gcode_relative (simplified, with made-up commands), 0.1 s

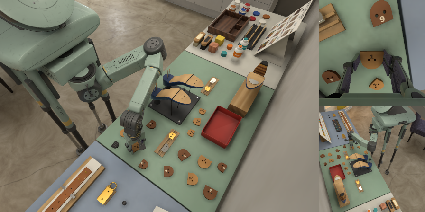R 530 -37 818, 0 0 -100, -37 -93 0, 59. Base. Camera 857 -300 1732, -34 47 -82, 81 58 0

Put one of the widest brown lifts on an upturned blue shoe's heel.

G91 G1 X-1.1 Y4.1 Z6.0 A0.0 B0.0 C0.2 S50.7
